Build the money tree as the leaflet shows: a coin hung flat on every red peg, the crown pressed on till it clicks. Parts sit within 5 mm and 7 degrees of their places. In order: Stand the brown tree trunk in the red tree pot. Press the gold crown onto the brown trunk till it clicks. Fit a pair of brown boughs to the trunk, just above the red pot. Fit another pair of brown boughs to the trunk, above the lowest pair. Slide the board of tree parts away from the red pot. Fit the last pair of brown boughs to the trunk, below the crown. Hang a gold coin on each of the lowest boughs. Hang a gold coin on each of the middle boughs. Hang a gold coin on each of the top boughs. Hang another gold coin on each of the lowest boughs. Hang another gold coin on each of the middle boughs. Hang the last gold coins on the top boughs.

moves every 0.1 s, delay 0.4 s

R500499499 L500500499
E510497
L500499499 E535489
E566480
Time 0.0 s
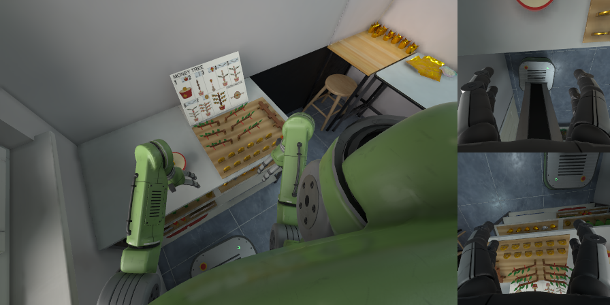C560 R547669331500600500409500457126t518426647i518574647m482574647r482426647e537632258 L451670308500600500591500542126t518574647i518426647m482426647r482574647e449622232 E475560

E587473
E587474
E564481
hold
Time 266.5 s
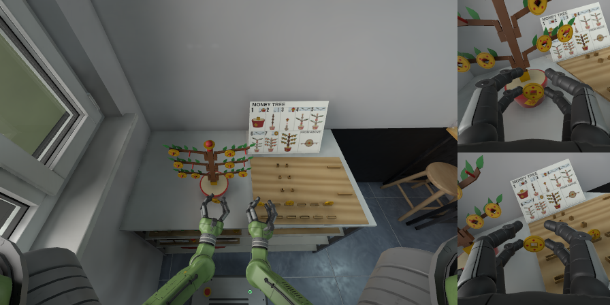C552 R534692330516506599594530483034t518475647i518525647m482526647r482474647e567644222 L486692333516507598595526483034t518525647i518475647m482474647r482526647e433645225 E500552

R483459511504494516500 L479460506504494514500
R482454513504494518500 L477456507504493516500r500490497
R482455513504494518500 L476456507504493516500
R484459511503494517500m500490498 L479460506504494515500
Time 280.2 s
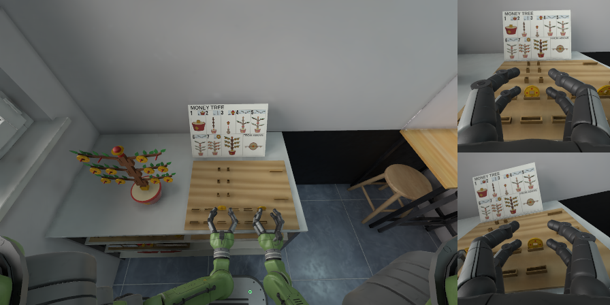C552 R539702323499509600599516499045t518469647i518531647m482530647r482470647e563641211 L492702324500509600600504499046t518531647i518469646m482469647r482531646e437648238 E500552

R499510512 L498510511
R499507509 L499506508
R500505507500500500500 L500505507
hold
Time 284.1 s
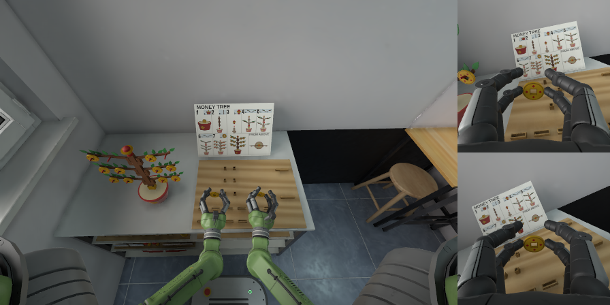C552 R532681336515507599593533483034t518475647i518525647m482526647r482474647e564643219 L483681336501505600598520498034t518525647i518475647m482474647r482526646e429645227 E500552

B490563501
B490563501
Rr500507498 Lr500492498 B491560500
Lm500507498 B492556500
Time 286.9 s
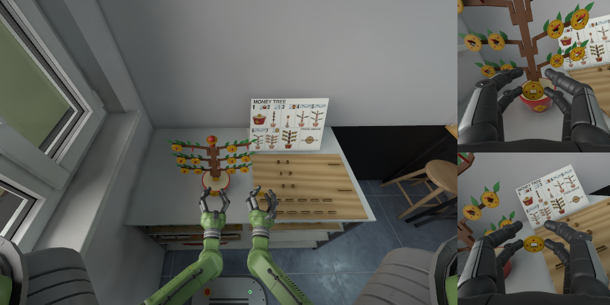C552 R533679336515506599593534484034t518475647i518525647m482526646r482474646e566643219 L484680336501504600598521498034t518525647i518475647m482474647r482525647e432644227 E500552

R484443512504495517500 L478445510506501519500
R485446512503495516500 L480448510506501518500
R488453510502495514500 L483455509505501516500
R490462508502496511500 L486464507504500513500
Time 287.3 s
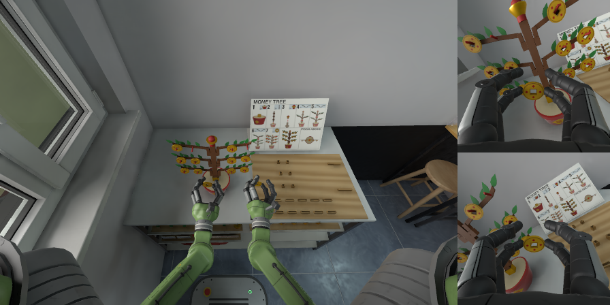C552 R529665340509505599587549490034t518475647i518525647m482526647r482474647e566641217 L479666339503500600593538497034t518525647i518475647m482474646r482526647e430641220 E500552

R493474506502497508500r500511498 L490475505503500509500m500512498r500489497
R495484504501498505500 L494484503502500505500
R498492501m500489497 L498492501
Lm500512497
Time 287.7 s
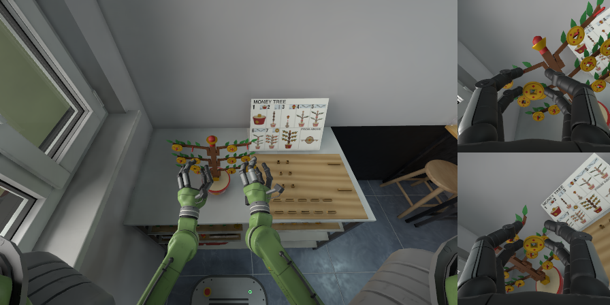C552 R522640345501502600572569498034t518475647i518525647m482526647r482474647e565641218 L470642344506493600578563499034t518525647i518475647m482474646r482526647e435637212 E500552

Rr500511497 L500500500501500500500
hold
hold
hold
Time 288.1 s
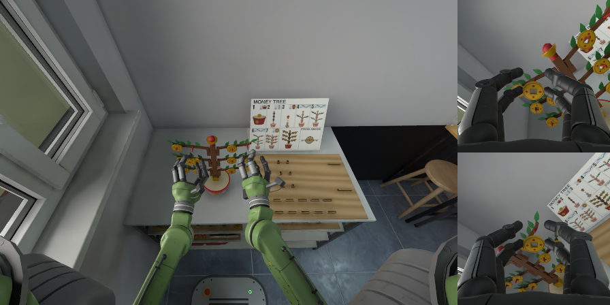C552 R520634346498501600568574501034t518475647i518525647m482526647r482475647e563641219 L467636345507492599574568501034t518525647i518475647m482474647r482526647e437635210 E500552

R500500507500499501500 L500500506499499500500m500513496
R500501515500498502500 L501501514499498501500
R500501521499498503500r500511496 L501501522498498501500
R501502524498498503500 L500501525498498501500
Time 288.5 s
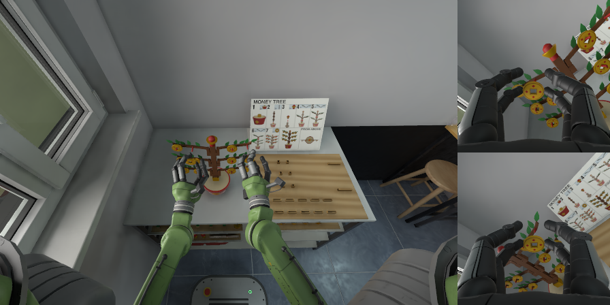C552 R520634346498500600568574501034t518475647i518525647m482526647r482474647e563641219 L467636345507491599573568501034t518525647i518475647m482474647r482526647e437636210 E500552

R501501521499498502500m500488497 L500501520498498500500r500488497
R501500514 L500501514m500512496
R500500509 L500501510
R500500508 L500500508
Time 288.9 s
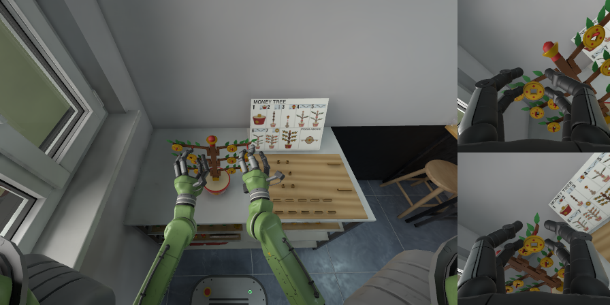C552 R520634353496501600565576502034t518475647i518525647m482526647r482475647e559642222 L468637352504493600573569502034t518525647i518475647m482475647r482526647e439637216 E500552

R500501507 L500501506r500487497
R500502506 L500502506
hold
Rm500488496
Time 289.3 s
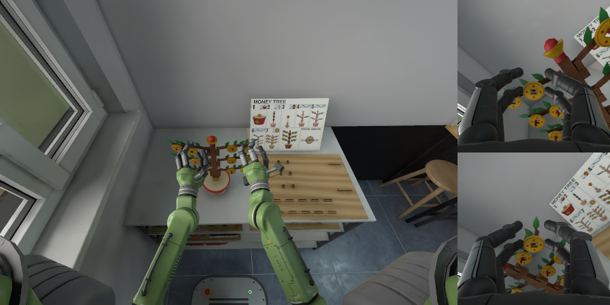C552 R520635359494501600564577502034t518475647i518525647m482526647r482475646e555643226 L467637358503494600573569502034t518525647i518475647m482475646r482526647e442637222 E500552

R500500499r500511497
hold
Rm500488497 Lr500486496
Rr500512498
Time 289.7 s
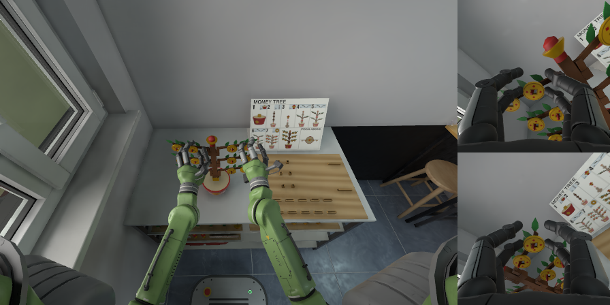C552 R520636362495502600564577502034t518475647i518525647m482526647r482475646e554643228 L468638360503494600573569502034t518525647i518475647m482475646r482526647e443638224 E500552

L500499499
hold
Lm500512497r500486496
R500499498
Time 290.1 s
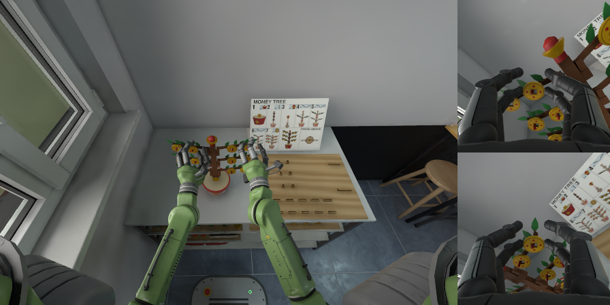C552 R520636362494502600564576502034t518475647i518525647m482525646r482474646e554643229 L467638360503494600573569502034t518525647i518475647m482475646r482526647e443638224 E500552

hold
Rr500513496
Rt500499500i500501500m500489497r500512496 Lt500501500i500499500m500511497r500487496
Rt500493500i500507500m500495498r500506497 Lt500507500i500493500m500505498r500493497
Rm500497498r500504497 Lm500503498r500495497
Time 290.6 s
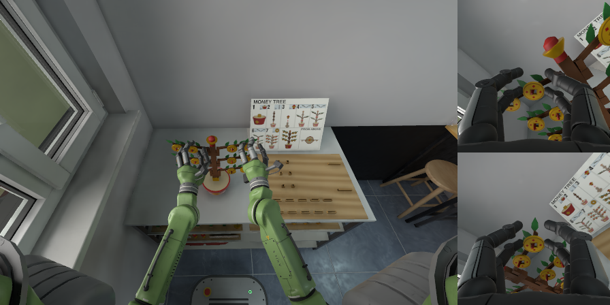C552 R520636361494502600564576502034t518475647i518525647m482525646r482474647e554643228 L467638360503494600573569502034t518525647i518475647m482475646r482526647e443637224 E500552

Rm500498499r500502498 Lm500503498r500496498
Rm500498499r500501499 Lm500503498r500498499
Rm500499500r500500499 Lm500502499r500499500
Rm500500499r500499500 Lm500501500r500500499
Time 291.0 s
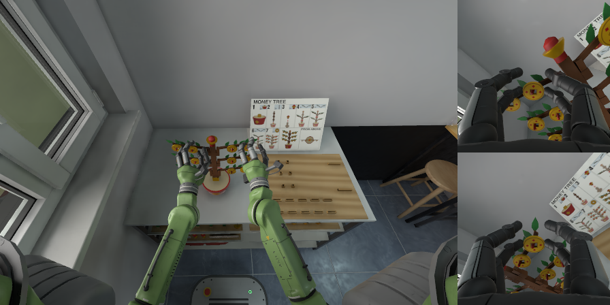C552 R520636361494502600564576502038t518473647i518527647m482526646r482474646e554643228 L467638360503494600573569502038t518527647i518473647m482474647r482525646e443637224 E500552

Rm500501500r500499500 Lm500499500r500501500
Rm500502500r500498501 Lr500502500
Rm500503501r500497501 Lm500499500r500502501
Rm500504501r500496501 Lm500497501r500504501
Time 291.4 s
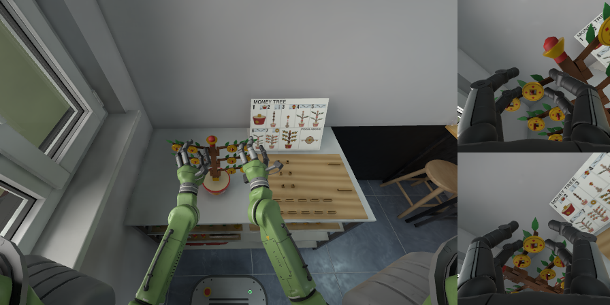C552 R520636361494502600564576502048t518468647i518532647m482527646r482473645e554643228 L467638360503494600573569502048t518532647i518468647m482473645r482526645e443637224 E500552

Lm500496501r500504501
hold
R500500498t500503500i500497500m500497500r500502500 L500500498t500497500i500503500m500502500r500498500
R499501489t500505500i500495500m500495500r500504500 L500500491500499500500t500495500i500505500m500504500r500496500
